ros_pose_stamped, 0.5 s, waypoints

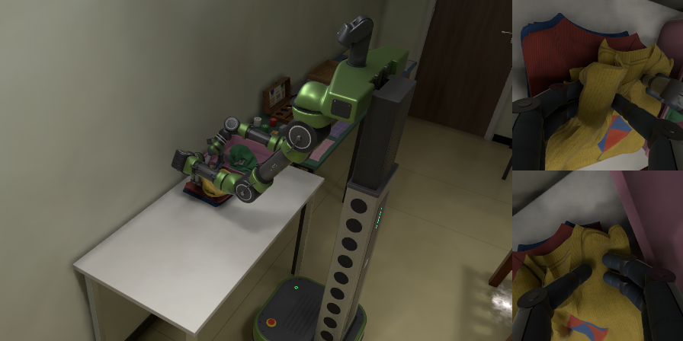R 641 -52 67, 7 14 -99, -36 -92 -15, 11, tips 0 -15 145, 12 14 147, -12 13 147. L 629 45 77, 0 -41 -91, 4 -91 41, 27, tips 0 22 145, 12 -22 146, -12 -22 146. Base. Camera -415 1513 1328, 39 -74 -55, -86 -51 8
right_pose: {position: {x: 0.6414, y: -0.0521, z: 0.0675}, orientation: {x: -0.980, y: 0.186, z: -0.022, w: 0.074}}
right_gripper: {position: 0.0112}
right_thumb: {thumb_x: 0.0000, thumb_y: -0.0150, thumb_z: 0.1455}
right_index: {index_x: 0.0115, index_y: 0.0136, index_z: 0.1465}
right_middle: {middle_x: -0.0115, middle_y: 0.0130, middle_z: 0.1466}
left_pose: {position: {x: 0.6293, y: 0.0446, z: 0.0772}, orientation: {x: 0.978, y: 0.017, z: -0.005, w: 0.209}}
left_gripper: {position: 0.0269}
left_thumb: {thumb_x: 0.0000, thumb_y: 0.0219, thumb_z: 0.1455}
left_index: {index_x: 0.0115, index_y: -0.0219, index_z: 0.1463}
left_middle: {middle_x: -0.0115, middle_y: -0.0222, middle_z: 0.1462}
base: {forward: 0.0000, left: 0.0000, turn_left: 0.000}

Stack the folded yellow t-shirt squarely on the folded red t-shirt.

right_pose: {position: {x: 0.6412, y: -0.0523, z: 0.0653}, orientation: {x: -0.980, y: 0.186, z: -0.022, w: 0.073}}
right_gripper: {position: 0.0143}
right_thumb: {thumb_x: 0.0000, thumb_y: -0.0152, thumb_z: 0.1455}
right_index: {index_x: 0.0115, index_y: 0.0153, index_z: 0.1473}
right_middle: {middle_x: -0.0115, middle_y: 0.0164, middle_z: 0.1477}
left_pose: {position: {x: 0.6298, y: 0.0572, z: 0.0762}, orientation: {x: 0.951, y: 0.020, z: -0.004, w: 0.308}}
left_gripper: {position: 0.0000}
left_thumb: {thumb_x: 0.0000, thumb_y: 0.0020, thumb_z: 0.1389}
left_index: {index_x: 0.0115, index_y: -0.0061, index_z: 0.1423}
left_middle: {middle_x: -0.0115, middle_y: -0.0066, middle_z: 0.1424}
base: {forward: 0.0000, left: 0.0002, turn_left: 0.000}
